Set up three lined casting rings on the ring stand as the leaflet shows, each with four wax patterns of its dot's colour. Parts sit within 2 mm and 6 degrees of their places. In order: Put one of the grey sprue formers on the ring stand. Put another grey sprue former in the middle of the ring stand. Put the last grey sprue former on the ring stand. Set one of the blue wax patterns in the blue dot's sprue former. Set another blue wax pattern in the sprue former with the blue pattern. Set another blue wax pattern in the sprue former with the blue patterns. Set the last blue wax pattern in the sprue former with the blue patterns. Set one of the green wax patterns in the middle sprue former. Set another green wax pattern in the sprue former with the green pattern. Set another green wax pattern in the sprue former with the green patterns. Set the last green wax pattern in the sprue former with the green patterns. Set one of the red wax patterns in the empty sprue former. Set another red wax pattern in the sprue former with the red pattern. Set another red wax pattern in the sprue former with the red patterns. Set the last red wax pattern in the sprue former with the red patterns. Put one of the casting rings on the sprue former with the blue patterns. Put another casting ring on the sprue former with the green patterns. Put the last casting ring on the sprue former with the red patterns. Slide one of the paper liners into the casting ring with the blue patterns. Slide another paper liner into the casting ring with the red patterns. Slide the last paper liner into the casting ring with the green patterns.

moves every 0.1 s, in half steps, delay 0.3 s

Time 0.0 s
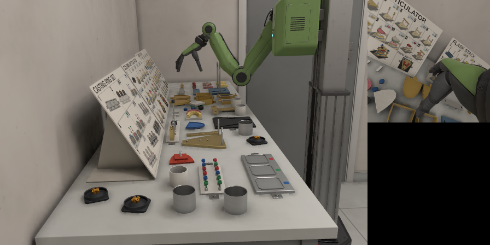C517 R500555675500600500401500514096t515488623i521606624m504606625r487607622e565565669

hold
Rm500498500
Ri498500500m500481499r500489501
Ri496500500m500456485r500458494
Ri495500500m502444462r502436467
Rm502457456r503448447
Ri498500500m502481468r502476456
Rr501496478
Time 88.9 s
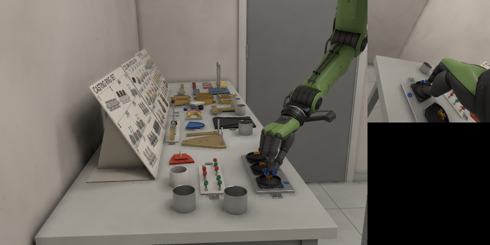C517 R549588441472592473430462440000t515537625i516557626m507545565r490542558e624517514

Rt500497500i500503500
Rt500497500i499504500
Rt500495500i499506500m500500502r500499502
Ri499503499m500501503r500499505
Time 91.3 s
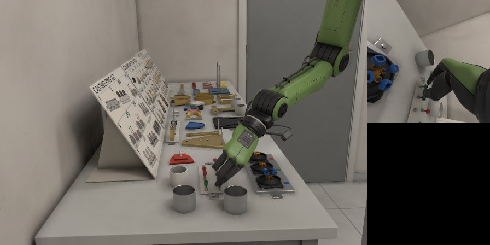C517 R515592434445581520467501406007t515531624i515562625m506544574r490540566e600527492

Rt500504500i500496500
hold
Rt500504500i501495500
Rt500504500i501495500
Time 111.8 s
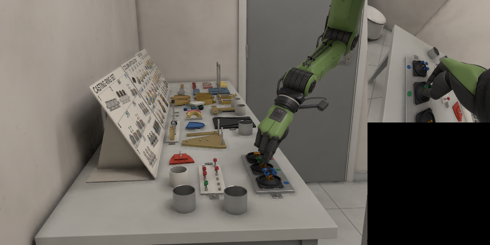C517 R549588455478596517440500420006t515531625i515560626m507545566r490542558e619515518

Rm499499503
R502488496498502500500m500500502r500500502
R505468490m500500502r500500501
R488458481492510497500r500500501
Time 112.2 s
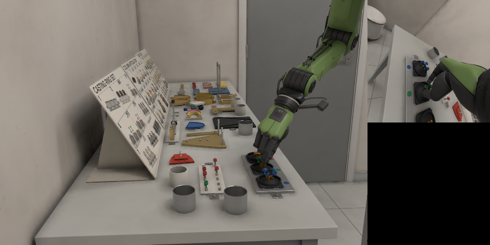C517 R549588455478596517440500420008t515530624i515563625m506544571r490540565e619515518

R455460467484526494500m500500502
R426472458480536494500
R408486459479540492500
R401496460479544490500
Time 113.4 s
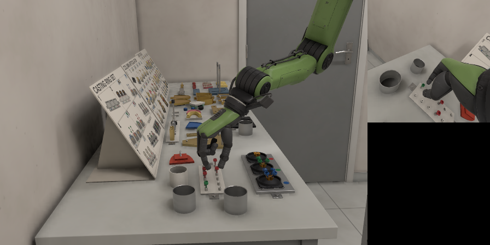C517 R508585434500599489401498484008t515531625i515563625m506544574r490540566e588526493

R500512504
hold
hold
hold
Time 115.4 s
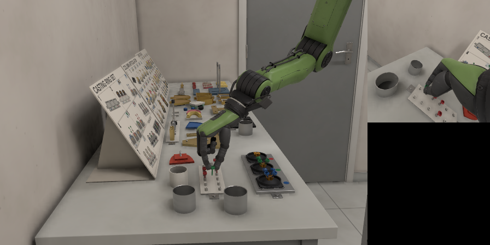C517 R515581440489598481405485474000t515537625i516557626m507544568r490541560e595522506

R595492560493458513500
R595496560493458511500
R587506557491464509500
R577520550491474509500
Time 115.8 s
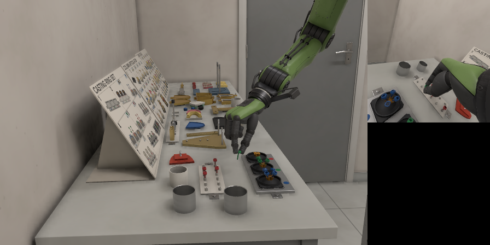C517 R533577452483595472420470448000t515538625i516557626m507544566r490542559e604508529

R553530533493490505500
R521536510494506501500
R500528496496510500500
R498514496
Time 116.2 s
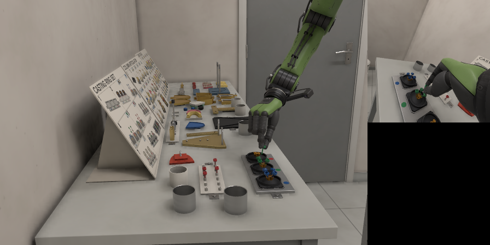C517 R549581462483592464433462436000t515537625i516557626m507544565r490542559e611500536

hold
hold
hold
hold
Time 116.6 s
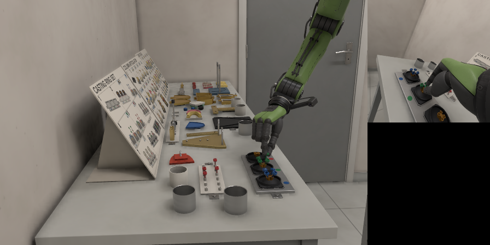C517 R549585461482591463430461440000t515537625i516557626m507544565r490542559e613503533

R498502500500502498500
R496506500
R496506500500502500500
R498506500500502500500
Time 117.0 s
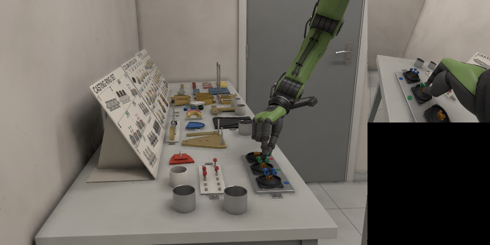C517 R549585461482591463430462440000t515537625i516557626m507544565r490542559e613503533

R498506498
R498506498500502500500
R500504498
hold
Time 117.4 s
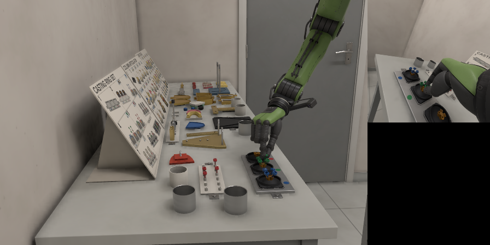C517 R549586461482591463429462441000t515537625i516557626m507544565r490542559e613505532

R500500500
hold
hold
R500502498498502500500
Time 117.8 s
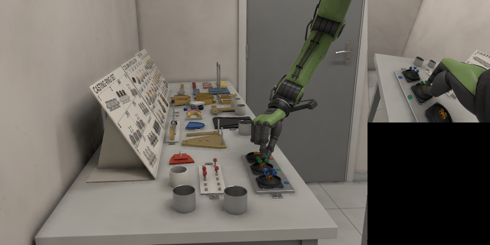C517 R549587461481591463429462442000t515537625i516557626m507544565r490542559e614505531

R498504498
R498504498500502500500
R500504498
R500502500
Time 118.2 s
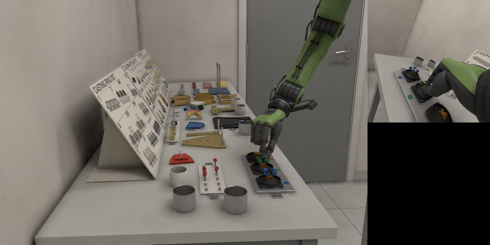C517 R548587461481591462428461442000t515537625i516557626m507544565r490542559e614506531

hold
hold
hold
hold
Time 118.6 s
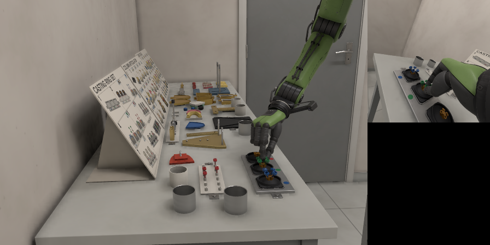C517 R548588461481591463428461443000t515537625i516557626m507544565r490542559e614506531

hold
hold
hold
hold
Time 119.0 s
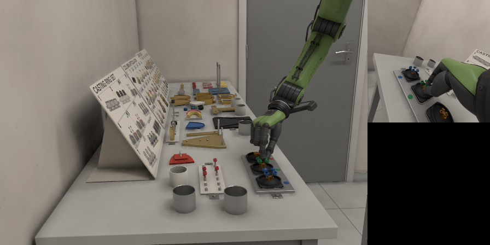C517 R548588461481591463428461443000t515537625i516557626m507544565r490542559e614506531

hold
hold
hold
Rt501505498i501494498
Rt500501500i500499500
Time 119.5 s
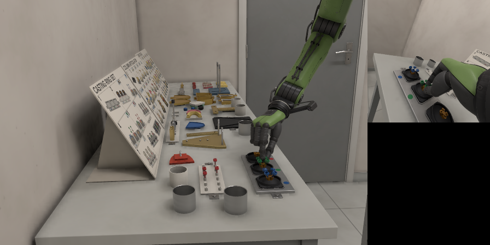C517 R548588461481591463428461443000t515538625i516557626m507544565r490542559e614506531

Rt500499500i500501500
Rt500498500i500503500
Rt500497500i499504500
Rt500494499i499506499m500500501r500500501
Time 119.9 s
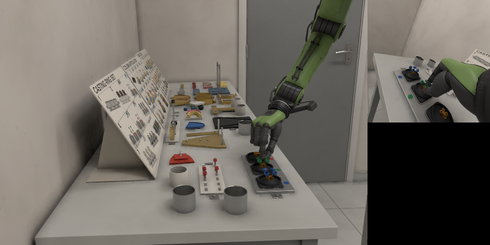C517 R548588461481591463428461443000t515536625i516558626m507544565r490542559e614506531

Ri499504499m500498503r500499504
Ri500502499m500498504r500499505
Rt500499500m500498504r500499505
Ri500499500m500500502r500499504
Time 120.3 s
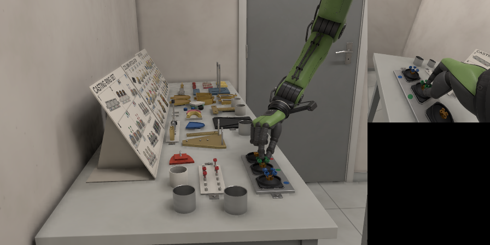C517 R548588461481591463428462443007t514531625i515563626m507544567r490542560e614506531

R502492500502498500500m500500502
R505472507506488505500m500500502
R495458506515478514500
R470460497527472527500m499500502
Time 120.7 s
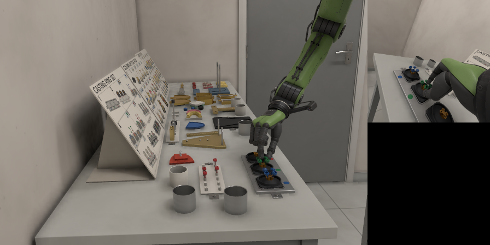C517 R548587461481591463428462442007t514530624i515563625m507542570r490540565e614506531

R443468486537472536500t501501500m499501502
R424484478544478541500
R414498473548484543500
R411508469552486541500m500501501
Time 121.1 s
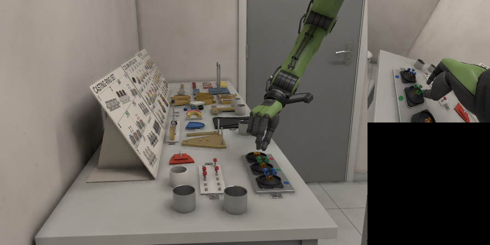C517 R542579461471593476447463423007t515530625i515563625m506542573r490540566e607501536

R415522469555488538500
R424542472556488528500
R444556478547490517500
R471554487525494507500
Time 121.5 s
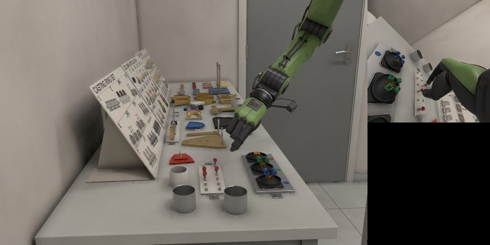C517 R523581457445584505465483408007t515531624i515563625m506543574r490540566e602512524

R492540497
R502518502
hold
hold
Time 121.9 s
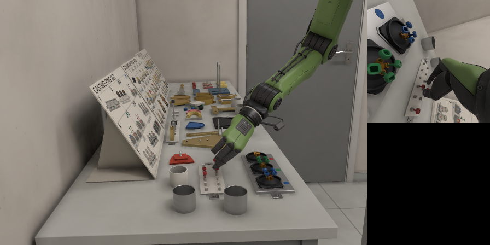C517 R515591454439577520470501405007t515531624i515563625m506543574r490540566e600521511

R500500498
Rt500505500i501495500
hold
Rt500505500i501495500
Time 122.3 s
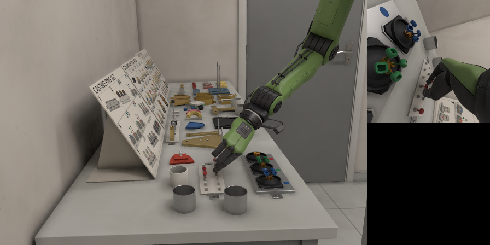C517 R515592454439577520470500405007t515531624i515563625m506543574r490540566e600521510

Rt500505500i500495500
Rt500502499i500498499
Rt500506498i500494498m500500498r500500499
R500492502i501494497m500500497r500500497
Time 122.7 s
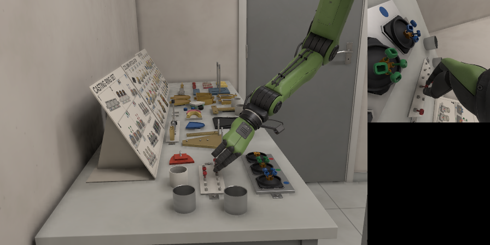C517 R515592454439577520470500405000t515536625i516558626m506543574r490540566e600521510

R502470504496498502500t500507498i501493498
R513452515492494503500m500500497r500500497
R532444539486488503500m500500497r500500497
R550450561482480498500t501507498m500500497
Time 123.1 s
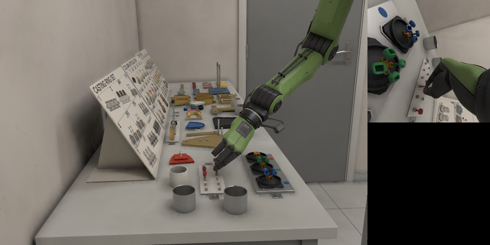C517 R515589455438577519470499405000t515536624i516557625m506544572r490540563e600520512

R561464574481476492500m500500497r500500497
R567476579482472482500
R567486579484472476500m500500497r500501498
R565500571484480474500
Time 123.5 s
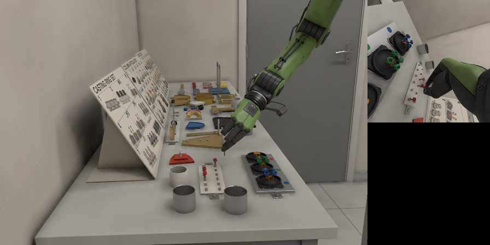C517 R525579465438579502482488402000t515536624i516557625m506544568r490540560e599503533

R561520556482498476500
R551532535484512480500
R533532513493520489500
R514526497503518494500
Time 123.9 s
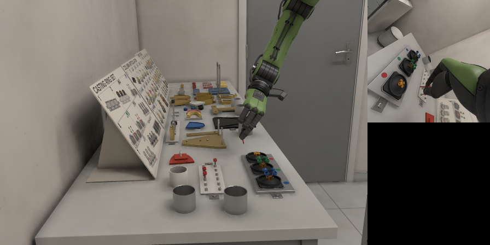C517 R537578478452586485493479402000t515536624i516557625m506544566r490541558e594488544

R503514494
R500504496502504498500
hold
hold
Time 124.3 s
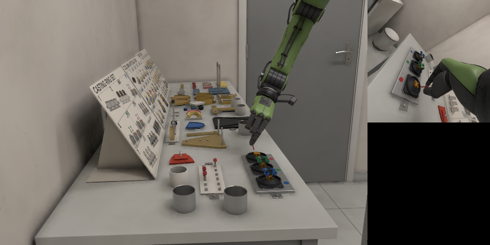C517 R544585481457589487479476405000t515536624i516557625m506544566r490541558e602492543

hold
R500500500498500500500
R500504500
R502506500498502500500
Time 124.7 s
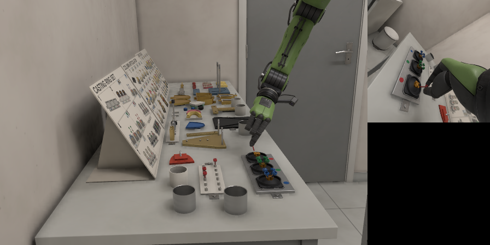C517 R544585481457590488478477405000t515536624i516557625m506544566r490541558e602492543

R502506498500504500500
R502506498500504498500
R502504496502504498500
hold
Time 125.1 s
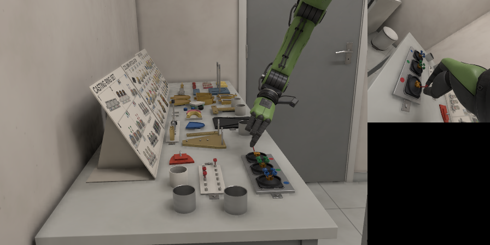C517 R544586481457590487477476406000t515536624i516557625m506544566r490541558e603493542

hold
R500500500
hold
hold
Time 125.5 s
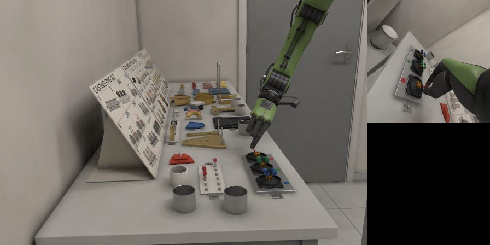C517 R544586480458590489475477406000t515536624i516557625m506544566r490541558e604494542

R500502498500502500500
R500506498
R502506498500504500500
hold
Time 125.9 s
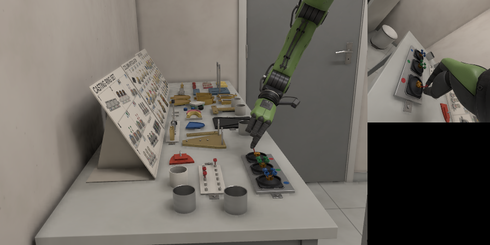C517 R544587480458590489475477406000t515536624i516557625m506544566r490541558e604494541

hold
R500500500
hold
hold
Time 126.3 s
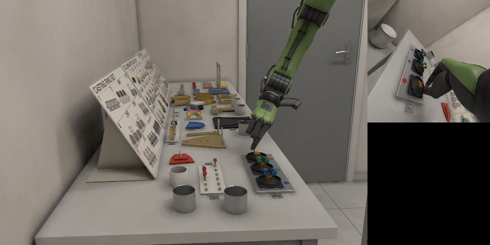C517 R544588480458590490473477407000t515536624i516557625m506544566r490541558e605495541

Rt500503499i500497499
Rt499500500i500499500
Rt500498500i500502500
Rt500497500i500503500
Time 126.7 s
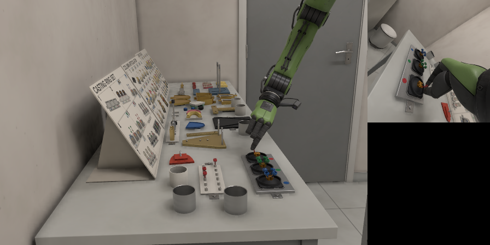C517 R544588480458590490473477407000t515536624i516557625m506544566r490541558e605495541

Rt500496500i499504500
hold
Rm500500502r500499503
Rr500499505
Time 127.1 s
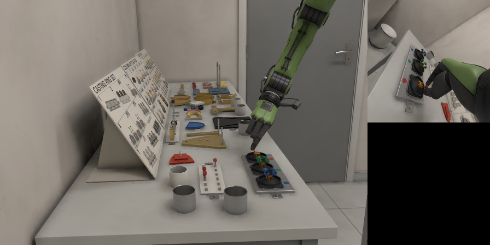C517 R544588480458590490473477407004t515533624i516560626m506544566r490541558e605495541

Ri500501500m500498504r500499506
Rm500498504
R496488504500496498500m500498504r500500503
R489468509499490494500m500500502
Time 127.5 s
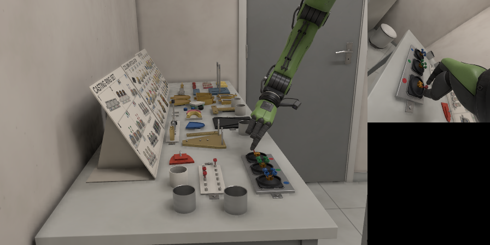C517 R544588480458590490473477407006t515531625i515562626m506543568r490540563e605495541

R472460503498498484500m500501502
R451462491503522472500
R442472480505544468500m500501502
R442482474502556476500
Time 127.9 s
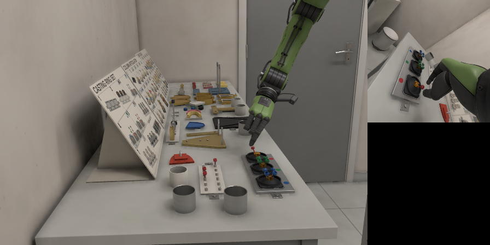C517 R542582481463592488474478406006t515531625i515563626m506542571r490540566e597489544

R446492473498562482500m500501502
R450498473493564485500
R450504473491564487500
R450508473489564487500
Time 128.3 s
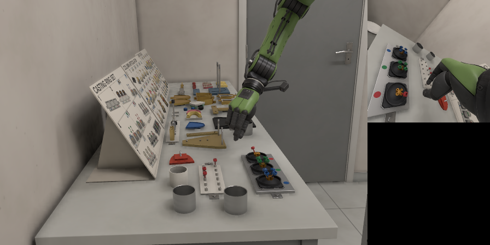C517 R530578477480598500438487423007t515531625i515563626m506543573r490540566e590489543

R450514475487564487500
R452520477487562487500
R460526482489560485500
R469532489489556485500
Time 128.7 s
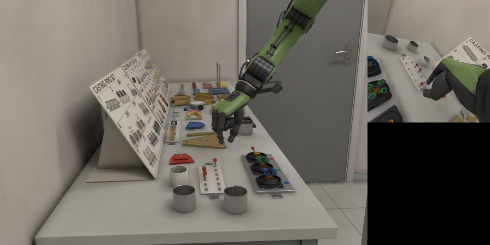C517 R521580472490599499408490461007t515531625i515563626m507543574r490540566e591502533

R480538494493540487500
R490542499497514494500
R498532502500498498500
R500514502
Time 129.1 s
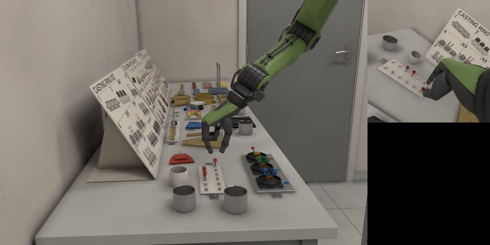C517 R515586469499600494400498498007t515531625i515563626m507543574r490540566e591512523

hold
hold
Rt500505500i500494500
R500500500t500506500
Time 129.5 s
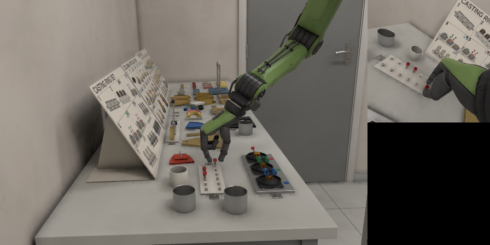C517 R514591469500600493400500499007t515531625i515563626m507543574r490540566e591515517

Ri501493500
Rt500505500i501493500
Rt501503499i501495499
Rt501507498i501492497m500500497r500500498
R500496500t501507497r500500497
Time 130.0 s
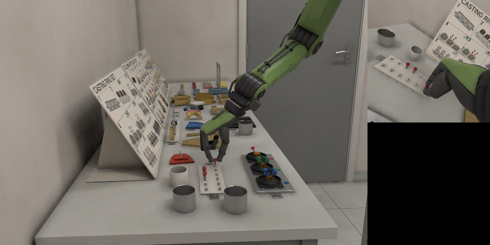C517 R514591469500600493400500499000t515535625i516558626m506543574r490540566e591515517

R502476500502502500500t501510497i502491497m500500497
R508454501504502500500m500500497r500500497
R534444501512498497500m500500497r500500497
R562444502519494492500
